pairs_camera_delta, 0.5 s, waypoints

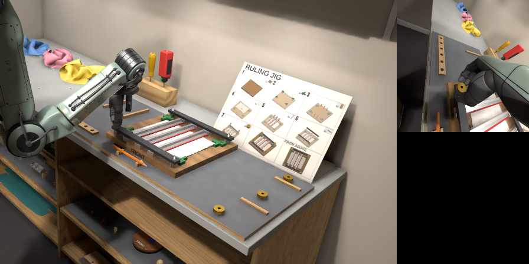R -268 -38 1349, -11 90 41, -25 -43 87, 30, tips 20 32 148, 30 81 150, 8 81 150, -13 48 79. Base. Camera 1406, 12 -90 -42

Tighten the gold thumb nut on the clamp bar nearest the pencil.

position x=-1 y=+1 z=+1 rotation rx=-1.3 ry=+5.9 rz=+3.2 grip=-8 thumb thumb_x=+0 thumb_y=+4 thumb_z=+0 index index_x=+0 index_y=-3 index_z=+0 middle middle_x=+0 middle_y=-4 middle_z=+0 ring ring_x=+0 ring_y=+0 ring_z=+0 | base forward=+0 left=+0 turn_left=+0.0
